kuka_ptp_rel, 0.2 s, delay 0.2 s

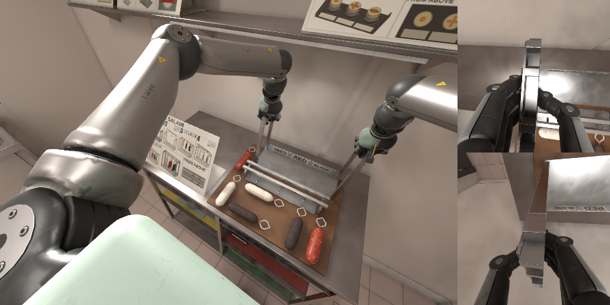R joints 107 9 -121 61 -65 2 51, 772 -145 1128, 43 -16 -89, 0 98 -18, 0, tips 0 -3 143, 23 -4 142, 0 8 148, -23 12 148. L joints 110 22 -125 68 -59 4 -133, 770 244 1130, 42 11 -90, 0 -99 -12, 0, tips 0 6 143, 23 -14 149, 0 -7 146, -23 3 142. Torso joints 860. Base. Camera 129 46 1587, 58 37 -72, 54 -84 0

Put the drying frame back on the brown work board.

R: PTP_REL {A1 0.45, A2 -0.15, A3 0.27, A4 0.23, A5 -0.42, A6 0.03, A7 0.17}
L: PTP_REL {A1 0.39, A2 0.41, A3 0.06, A4 0.51, A5 -0.39, A6 0.08, A7 0.19}
L: GRIP(0.3)
SET_base({forward -0.2, left 0.0, turn_left -0.05})
